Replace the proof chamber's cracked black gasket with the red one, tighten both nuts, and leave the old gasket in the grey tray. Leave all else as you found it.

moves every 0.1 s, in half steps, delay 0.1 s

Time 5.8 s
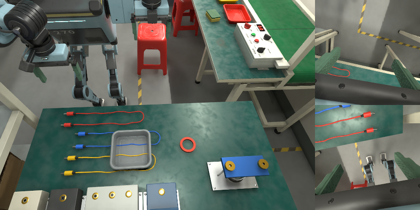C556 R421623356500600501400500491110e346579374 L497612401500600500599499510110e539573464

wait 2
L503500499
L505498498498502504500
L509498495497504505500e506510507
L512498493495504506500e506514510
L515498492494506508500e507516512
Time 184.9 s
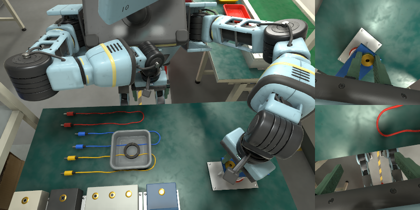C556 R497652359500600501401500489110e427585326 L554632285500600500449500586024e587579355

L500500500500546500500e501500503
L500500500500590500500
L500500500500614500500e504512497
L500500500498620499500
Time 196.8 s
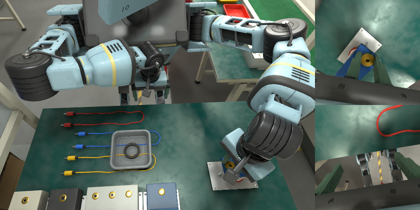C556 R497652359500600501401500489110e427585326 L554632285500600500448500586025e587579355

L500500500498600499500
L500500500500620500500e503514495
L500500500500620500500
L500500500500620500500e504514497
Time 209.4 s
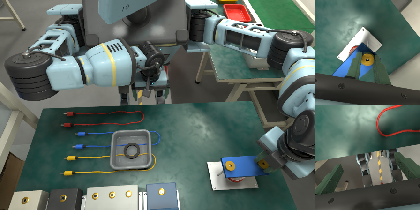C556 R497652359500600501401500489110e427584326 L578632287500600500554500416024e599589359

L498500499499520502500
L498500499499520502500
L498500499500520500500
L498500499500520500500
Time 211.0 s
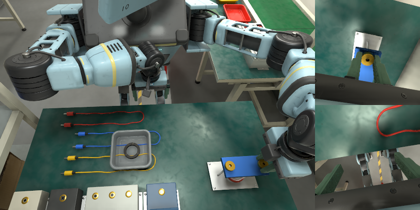C556 R497652359500600501401500489110e427584326 L578632287500600500503500400024e599590359

L498500499500520500500
L498500499500520500500
L498500499500522500500
L498500499499522502500
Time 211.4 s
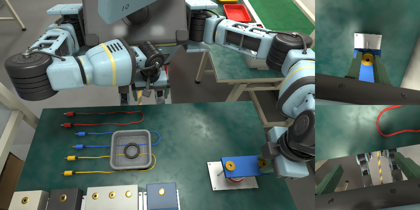C556 R497652359500600501401500489110e427584326 L578632287500600501489501401024e599591359

L498500499499522502500
L500500500500500500500
hold
hold
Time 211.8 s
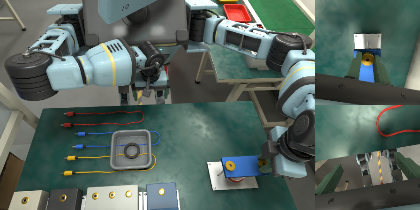C556 R497652359500600501401500489110e427584326 L578632287500600501483501402024e599591359

hold
hold
L500500500500498500516
hold
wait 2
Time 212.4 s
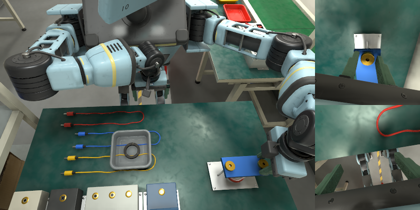C556 R496652359500600501401500489110e427584326 L578632287500600501483501401040e599591359

hold
L500486500
L500462500
L500436504
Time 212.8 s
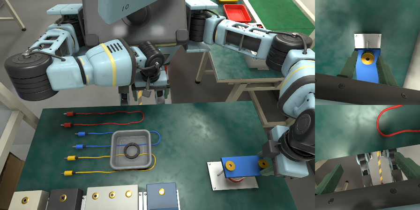C556 R497652359500600501401500489110e427584326 L578630287500600501484501401040e599591359

L498422513500500500516
L498420532e502460519
L496428556500500500522
L497436572
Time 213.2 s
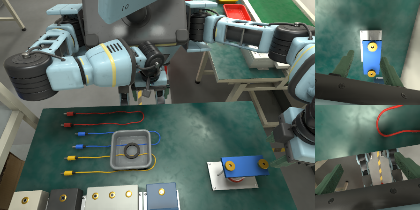C556 R496652359500600501401500489110e427584326 L577614292500600500484500401063e598584360

L497446581500500500510
L495454575
L496462565e524486538
L497476543
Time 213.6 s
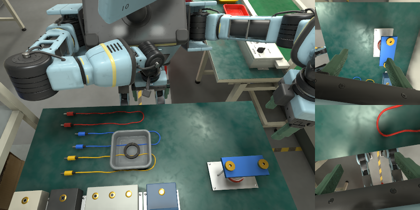C556 R497652359500600501401500489110e427584326 L576602308500600500484500401080e605580370

L498490519
hold
hold
hold
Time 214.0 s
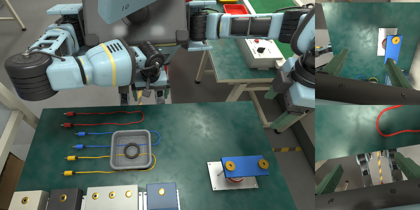C556 R497652359500600501401500489110e427584326 L576600311500600500484500401080e607579373

hold
hold
hold
hold
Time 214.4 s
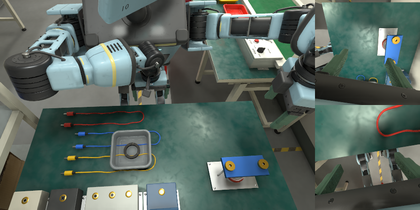C556 R497652359500600501401500489110e427584326 L576600312500600500484500401080e607579373

hold
hold
hold
hold
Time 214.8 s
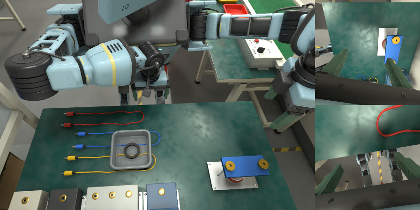C556 R497652359500600501401500489110e427584326 L576600312500600500484500401080e607579373

done
